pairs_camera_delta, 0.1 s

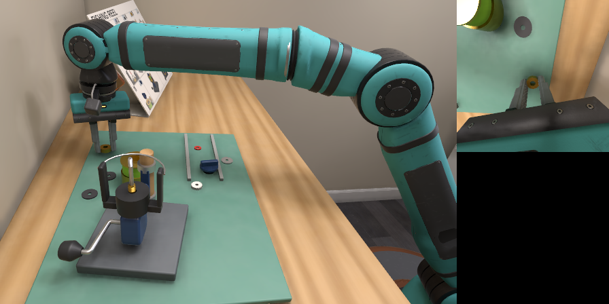R -280 -15 695, -11 85 52, -89 14 -42, 22. Base. Camera 408, 11 -85 -52

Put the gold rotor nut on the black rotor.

position x=+12 y=-29 z=-27 rotation rx=+1.0 ry=-7.6 rz=-4.7 grip=-6
